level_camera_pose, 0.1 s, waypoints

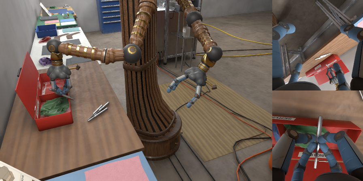R -466 612 1046, -7 100 -3, -34 -5 -94, 17, tips 0 -19 173, 14 0 172, 2 18 174, -16 -3 173. L 233 608 959, -57 81 -15, 29 2 -96, 160, tips 0 89 179, 90 0 179, 0 -90 179, -90 0 179. Base. Camera 1599, -2 51 86, 100 3 0
R383653512493600497466495406017t500500500i500500500m500500500r500500500 L558652490443581485529502404160t500500500i500500500m500500500r500500500 B500500500

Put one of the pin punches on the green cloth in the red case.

R378653514493600497467495406003i501500499m498495497r503503498 L558652490443581486528503404159t500501500i501500499m500501500r500500499
